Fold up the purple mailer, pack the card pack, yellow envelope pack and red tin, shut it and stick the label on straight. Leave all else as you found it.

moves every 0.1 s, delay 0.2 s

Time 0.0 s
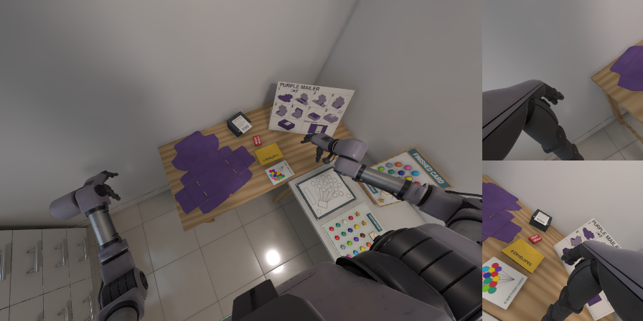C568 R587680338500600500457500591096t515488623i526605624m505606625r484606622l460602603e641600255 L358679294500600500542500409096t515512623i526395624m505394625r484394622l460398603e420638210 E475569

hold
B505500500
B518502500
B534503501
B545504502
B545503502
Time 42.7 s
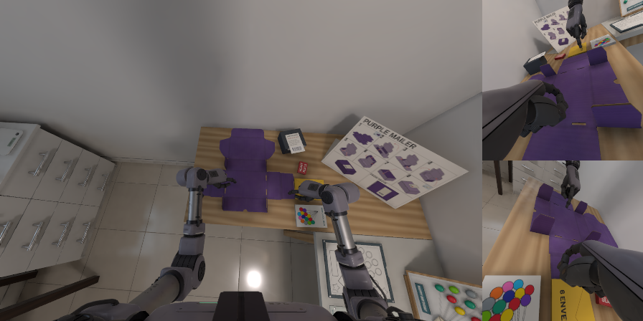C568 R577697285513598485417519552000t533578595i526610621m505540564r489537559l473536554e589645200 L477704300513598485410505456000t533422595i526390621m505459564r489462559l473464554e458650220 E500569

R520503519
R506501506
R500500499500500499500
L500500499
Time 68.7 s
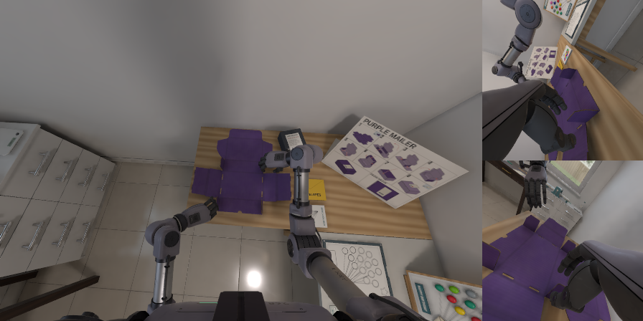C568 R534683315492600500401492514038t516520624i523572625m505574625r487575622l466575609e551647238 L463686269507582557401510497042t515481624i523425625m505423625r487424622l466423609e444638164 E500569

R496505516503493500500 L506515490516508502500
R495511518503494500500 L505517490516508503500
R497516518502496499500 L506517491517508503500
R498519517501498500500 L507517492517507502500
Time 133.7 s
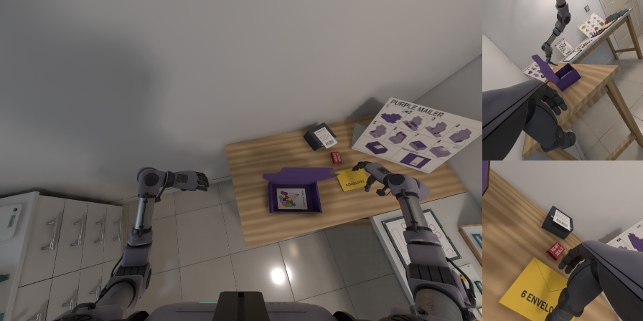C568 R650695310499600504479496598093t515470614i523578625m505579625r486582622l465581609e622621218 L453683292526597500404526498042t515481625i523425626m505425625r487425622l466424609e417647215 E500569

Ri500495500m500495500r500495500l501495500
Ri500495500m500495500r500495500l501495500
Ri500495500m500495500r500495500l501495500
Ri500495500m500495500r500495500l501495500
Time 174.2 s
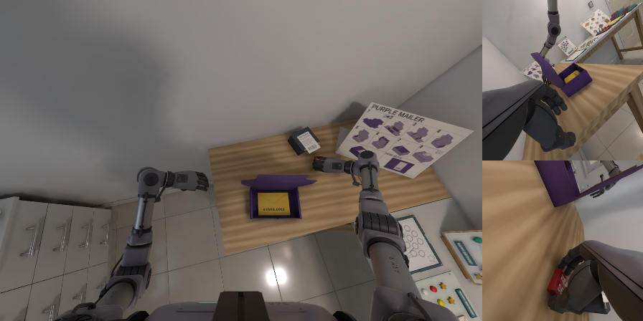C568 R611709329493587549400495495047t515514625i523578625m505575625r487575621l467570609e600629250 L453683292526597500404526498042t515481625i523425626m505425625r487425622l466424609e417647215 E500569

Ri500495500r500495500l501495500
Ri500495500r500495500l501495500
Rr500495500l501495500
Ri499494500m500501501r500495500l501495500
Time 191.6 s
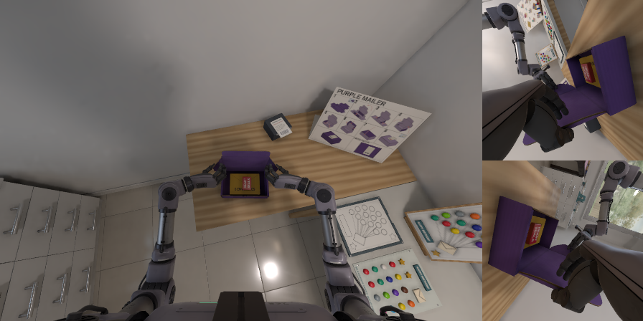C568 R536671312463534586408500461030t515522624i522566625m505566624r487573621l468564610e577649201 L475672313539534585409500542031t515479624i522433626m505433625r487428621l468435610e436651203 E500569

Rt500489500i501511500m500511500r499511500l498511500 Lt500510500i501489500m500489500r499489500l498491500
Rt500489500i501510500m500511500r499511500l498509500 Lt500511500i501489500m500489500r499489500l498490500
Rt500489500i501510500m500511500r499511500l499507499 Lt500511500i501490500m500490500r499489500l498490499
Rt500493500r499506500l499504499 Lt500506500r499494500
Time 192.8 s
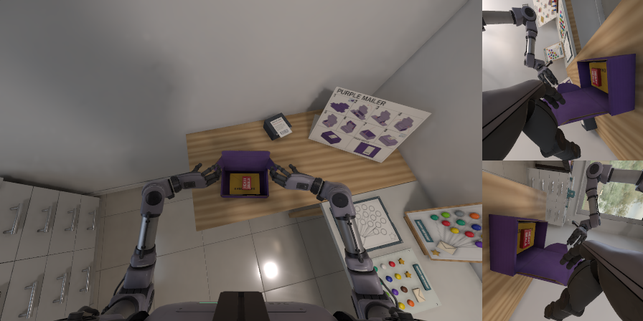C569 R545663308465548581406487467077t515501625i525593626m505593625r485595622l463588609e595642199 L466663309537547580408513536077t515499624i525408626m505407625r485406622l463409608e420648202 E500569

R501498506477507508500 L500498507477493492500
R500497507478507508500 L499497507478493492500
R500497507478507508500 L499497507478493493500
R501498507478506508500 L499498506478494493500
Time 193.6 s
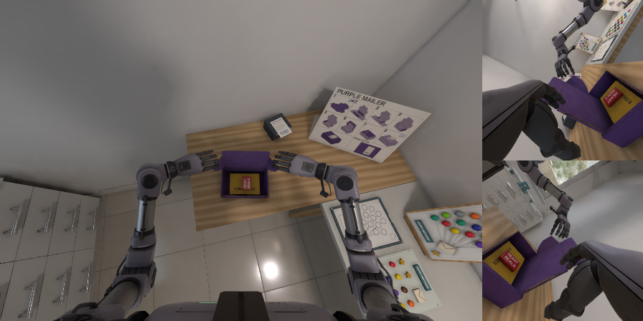C568 R546662312461581543411455506077t515501625i525593626m505593625r485593622l463588609e594643213 L465662313540582542411545496077t515499624i525408626m505407625r485407622l463409608e420648216 E500569

R502499508478507508500 L499499508478494492500
R501499507478506508500 L499499508477493492500
R501499506478506508500 L499499507478493493500
R502499507478507508500 L499500506478494493500
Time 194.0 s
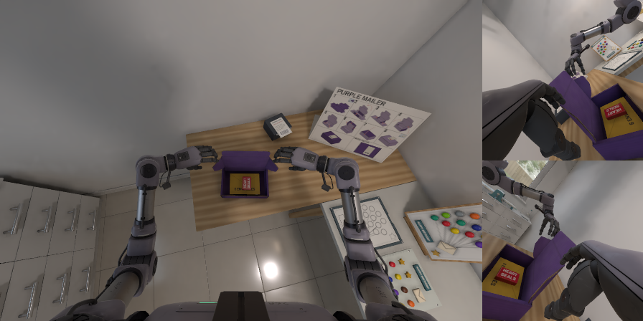C568 R546661314454587519419450532077t515501625i525593626m505593625r485593622l463588609e593643220 L464661315546587518418550472077t515499624i525408626m505407625r485407622l463409608e420647224 E500569

R502500507478507508500 L499500507478494493500
R497504510478507508500 L502504510478493493500
R492509513478506508500 L508508513478493493500
R484516519478506508500 L517516517477493492500
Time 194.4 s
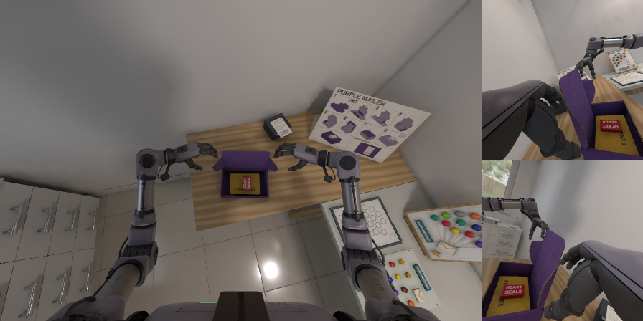C568 R547661316444583496429456555077t515501625i525593626m505593625r485593622l463588609e592642227 L464661317555583494427544448077t515499624i525408626m505407625r485407622l463409608e420646231 E500569

R477522523479507507500 L525522522478493493500
R473519512484503503500 L527519512484497497500
R476509494493498499500 L523509494494502501500
R481503485498496497500 L518503485499504502500
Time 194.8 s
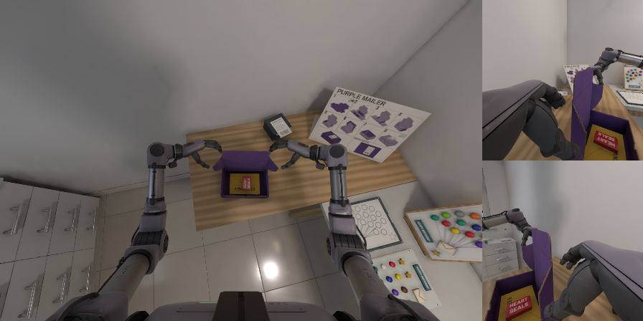C568 R540667323433570476440469574077t515501625i525593626m505593625r485593622l463588609e581644238 L472667324566570473438530428077t515499624i525408626m505407625r485407622l463409608e429645240 E500569

R484501488500496498500 L516501488500504502500
R485500496500496500500 L514500495500505501500
R486500498500494500500 L514500497500506500500
R487500497501493501500 L513500497501507499500
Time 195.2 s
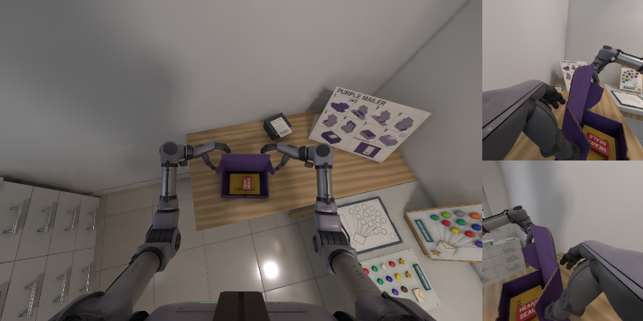C569 R531670319436570468436476573078t515500625i525593626m505593625r485593622l463588609e572646238 L480670320563570466434525429077t515500624i525408626m505407625r485407622l463409608e438647241 E500569

R489500496502492502500t500503500 L511500496502507498500
R493501491503492503500 L507501491503508497500t501498501
R496503486504492505500t501503500 L504503486504508495500t501497501
R497506481504492506500t501503500 L502506481504508494500
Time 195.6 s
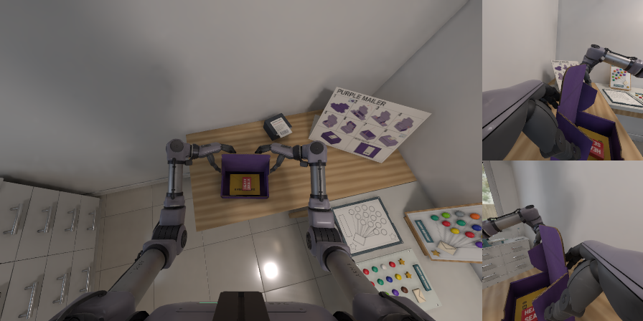C568 R526670318439569462430474566079t515499624i525593626m505593625r485593622l463588609e567646241 L485670319560569461428526436078t514501624i525408626m505407625r485407622l463409608e442646243 E500569

R498508479505490506500t502503500 L502509479504510493500t501496501
R498511480504489505500t501503500 L502511480503511495500
R498514481502488504500t501503501 L502514480502512496500t501499500
R498517482500488502500 L502517482501512498500t500496500i500503500m500501500r500503500l500502501
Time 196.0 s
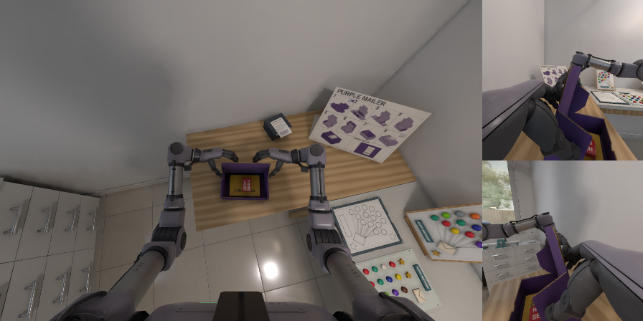C568 R524671311439567459424464554078t515500624i525593626m505593625r485593622l463588609e568646239 L486672311560567457422536448078t515500625i525408625m505407625r485407622l463409608e441646241 E500569

R498519484500488500500t500503501i500499500 L501519484500512500500t500493500i500505500m500502500r501506500l501504501
R499520487500491499500 L501520487500509501500
R499520490499495499500 L500520490500505501500t500493501i500505501m500503500r500504500l501503500
R501518492499499499500t500504500i500498500 L499518492t500493500i500506500m500503500r500503500
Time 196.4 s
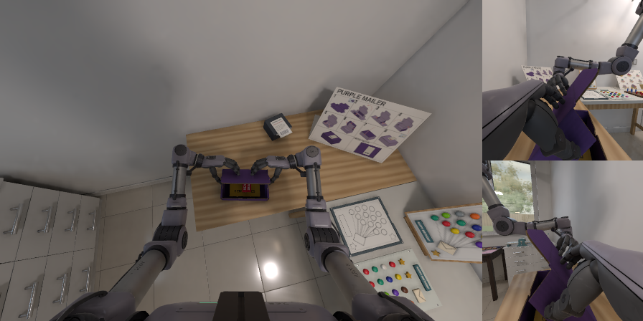C568 R524678303445566449417461539078t515500624i525594625m505593625r485593622l463588609e566646241 L487678303554566448416540463076t515499625i525407625m505408625r485410622l463412609e443646242 E500569

R502515495501501500500 L498515494500499500500t500496500i500504500r500503500l500501500
R502510497501502501500 L498511496500498500500t501497500i500501500m500503500r500501500
R501504498i500501500m500498500 Lt501499500m500502500r500501500
R507491500500502499500 L499503498t501499500r500501500
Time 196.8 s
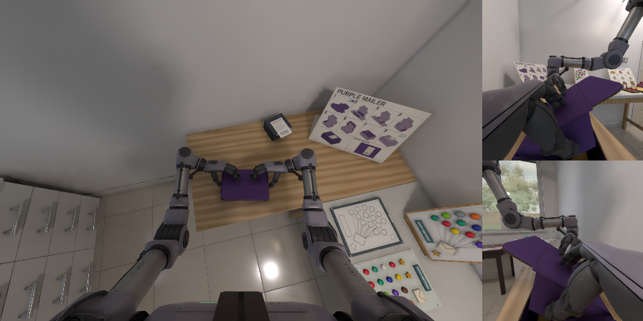C568 R524686299447566447415461536077t515501624i525592625m505594625r485593622l463589609e565646240 L486686300552566446415540467070t514496625i524413625m505409625r486412622l464415609e443646242 E500569

R517477502501505499500m500498500 Lt501500500i500499500m500501500r500501500
R521466498501510498500t501501500 Lr500501500
R517459492502514497500t500498500m500501500 Lr500501500
R510457485502517497500t500497500m500501500
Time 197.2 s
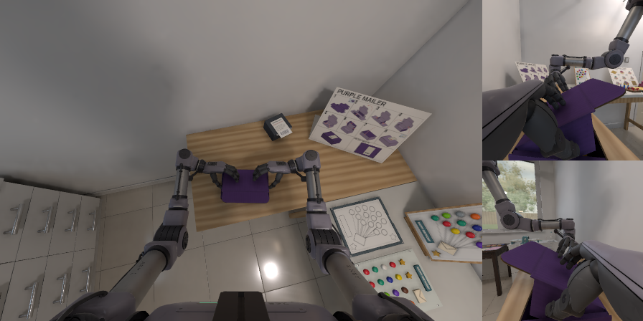C568 R527683300445567450417461539074t515504624i525593625m505592625r485593622l463589609e569647238 L486687299553566447415540466072t514498624i524411625m505408625r485410622l464415609e443646242 E500569

R504456482503518498500 Lt500499500
R489467483503518498500 Lr500501500
R471482487503519498500
R458493490503518498500
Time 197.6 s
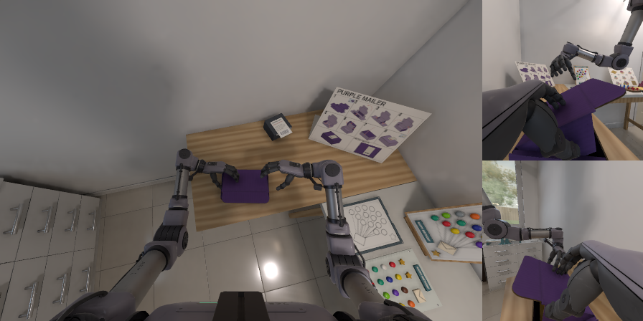C568 R532665295439572467426463556077t515501624i525593625m505593625r485593622l463589609e583647219 L486687299553566447415540466074t515498624i524411625m505408625r485410621l464415609e443646242 E500569

R454500493502517498500
R467502496501512498500
R486501498 Li500499500r500501500
Li500498500m500501500r500500501l500499500
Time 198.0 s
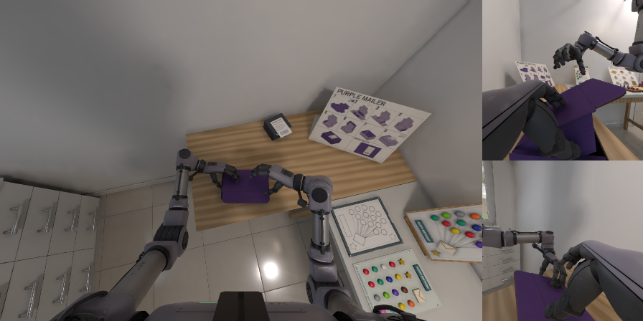C568 R517660292435575487442463573077t515501624i525593625m505593625r485593622l463589609e559652203 L486687299553566446415540466074t515498624i524411625m505408625r485409621l464415609e443646242 E500569

Lt500502500i500497500m500499500r500497500l498493498
Lr500497500
Rt500498500i500502500m500502500r500501500l499505498 L499498501
R500502498t500496500i500504500m500504500r500504500l499507497 L493488506501500500500
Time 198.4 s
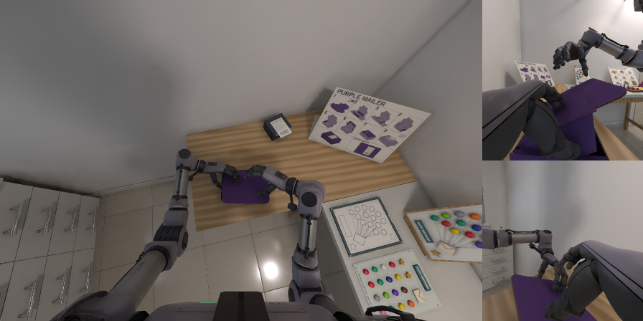C568 R513661292435576490445463575077t515501624i525593625m505593625r485593622l463589609e550651201 L486687299553566446415540466075t515498624i525409625m505408625r485408622l463412609e443646242 E500569

R501504495500501500500t500496500 L488478512503501500500m500500501
R500506494l499505498 L495478523510502500500
R501506494t500497500 L508483533517503500500
R502506495 L516488536520504499500
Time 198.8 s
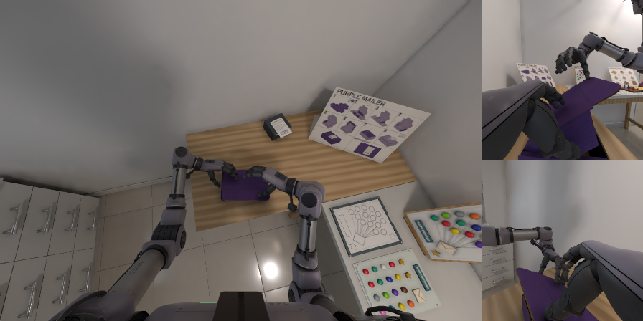C568 R514661291435576490446463575083t515499625i525596625m505596625r485597622l463592608e550651200 L483682302552567448415540467077t515500624i525408625m505407625r485407622l462408608e441646243 E500569

R502506494 L518492535522505499500
R501506494t499497499 L520504526522504500500
R501506495500501500500 L524516519522504500500
R501507495t499496499 L527525512521504500500
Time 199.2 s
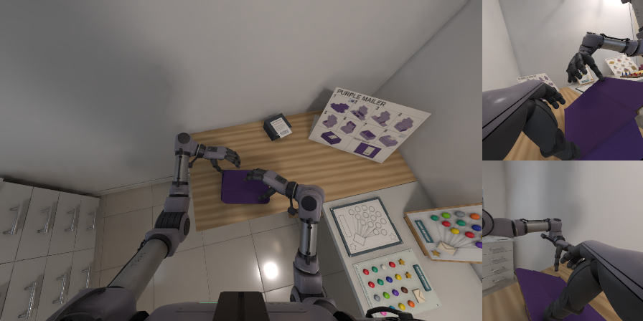C568 R514664288435576491446463575084t516498625i525597625m505597625r485597622l462594607e551651197 L488677317551579465414548484077t515500624i525408625m505407626r485407622l462408608e445641254 E500569

R501507496501501501500 L528529509520503500500
R500507496 L530532500515502500500m500500499
R501507496 L529533492509501500500
R500507496t499497499 L519527489
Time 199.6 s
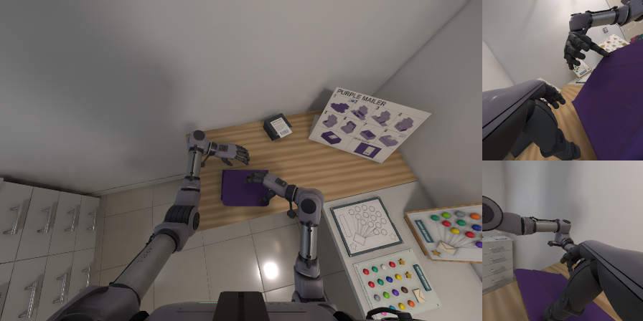C568 R514666287435575492447462576085t515497625i525597625m505597625r485597622l462594607e552650194 L499687324550586488414550505077t515500624i525408625m505407626r485407622l462408608e454638257 E500569

R500510496502501501500 L506516493501500500500
R500523492505501503500 L499511497
R502537487507500505500 L499509499
R502543486508498506500 L500506499
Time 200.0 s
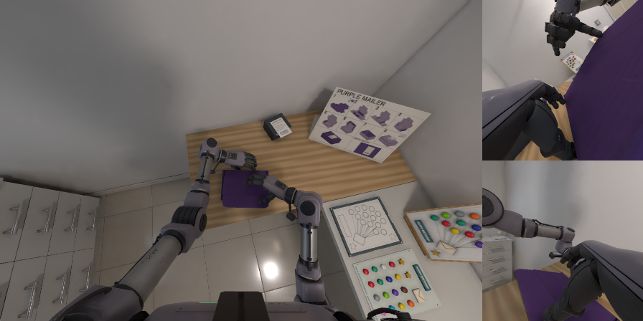C568 R514670285434575493448461576086t515496624i525597625m505597625r485597622l462594607e553650191 L507698321550587494414550510077t515500624i525408625m505407625r485407622l462408608e459638256 E500569

R502543488509497506500
R502537490508497506500t499499500 L501503498i499505501
R502532491507497506500t499499500 L501503498i499506501
R500528493507496506500 Li499507501
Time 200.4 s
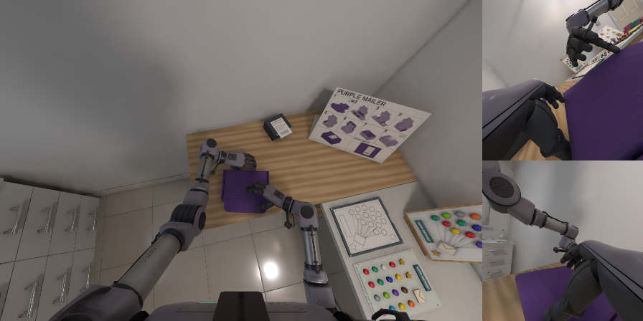C568 R515686280428570500450448569086t515496624i525597625m505597625r485597622l462594607e561648187 L507700322551586494414551510079t515500624i525403625m505407625r485407622l462408608e458637258 E500569

R500521497508496506500t495496499
R502511502508497506500t494497499 Li499508501
R502502505507497505500t493497499 Li499509501
R501491511505497503500t492499500r500499500
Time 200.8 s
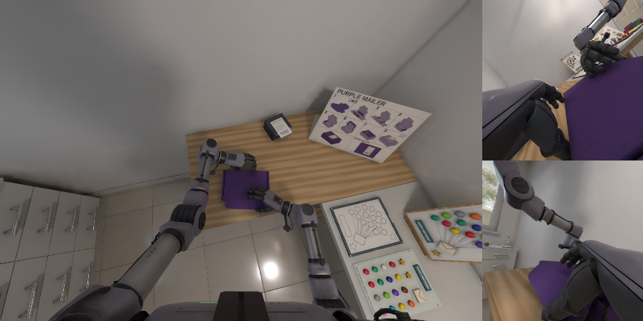C568 R515697278422563503452437561084t518497625i525597625m505597625r485597622l462595607e566649191 L507700322551586495415551510079t515500624i525404625m505407625r485407622l462408608e458637258 E500569

R500480517t491501500 Li499510501
R500472517500500499500t492505501 Li499510501
R499470514498502498500t493507501 Li499511501
R500474514498503498500t495508501
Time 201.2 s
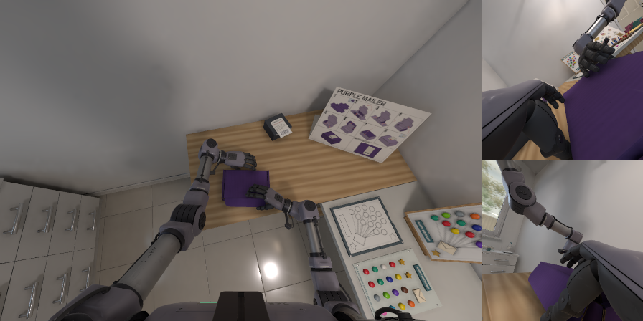C568 R515694281419559505453431555092t516490623i525597625m505597625r485597622l462595607e568650195 L507699322551586495415551509079t515500624i525404625m505407625r485407622l462408608e458637258 E500569

R500480516499504498500t496507501 Li499512501
R500488519500504499500t497507501
R499494518t498506501
R499497513501501500500t497508501 Li499513501
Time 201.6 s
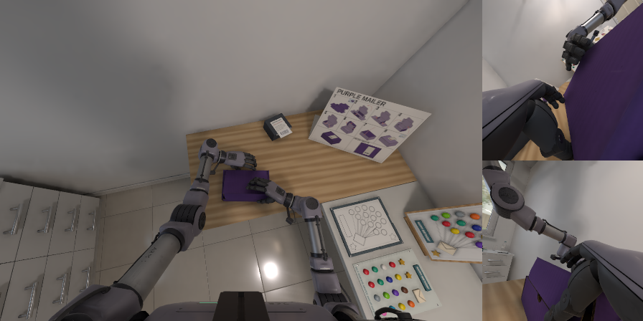C568 R516685287421561507454434560088t512494624i525597625m505597625r485597622l462595607e567650194 L507699322551586495415552509079t515500624i525405625m505407625r485407622l462408608e458637258 E500569

Rt494512501 Li499513502
Rt491514501
Rt490516502
Rt489517502 Li499513501
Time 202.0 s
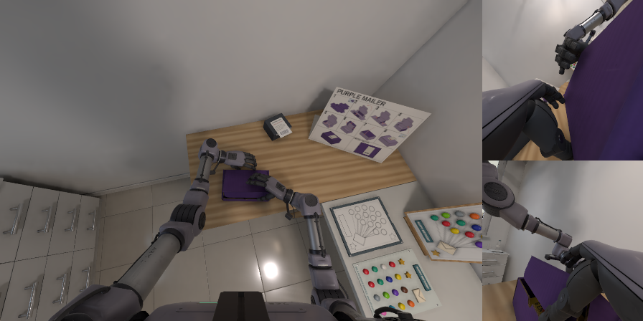C568 R516684291422562508455436562093t520489623i525597625m505597625r485597622l462595607e567650197 L507699322551586495415552509078t515500624i525406625m505407625r485407622l462408608e458637258 E500569

Rt488517501
R499498503501500499500t493509502i500497500m500497500r500497500l501497501
R499499501499502498500t495506501i499493500m500493500r501494500l501494502
R499499500497504497500t496505501i499491500m500490500r501491500l501495502 Li499513500
